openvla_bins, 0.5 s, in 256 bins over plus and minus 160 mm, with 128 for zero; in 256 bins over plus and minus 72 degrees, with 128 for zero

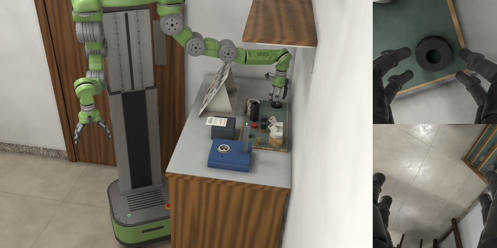R -428 59 1820, 1 84 54, 95 -17 24, 126, tips 18 -74 147, 18 74 147, -18 74 147, -18 -74 147. L 515 -143 2239, 1 84 54, 60 -44 67, 62, tips 19 39 146, 18 -39 146, -18 -39 146, -18 39 146. Base. Camera 1155, -1 -84 -54

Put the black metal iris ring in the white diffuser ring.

128 128 128 128 128 128 255 128 128 128 128 128 128 128 128 128 128 128 128 129 146 138 128 128 128 125 128 128 128 128 128 128 128 128 128 128 128 128 128 128 128
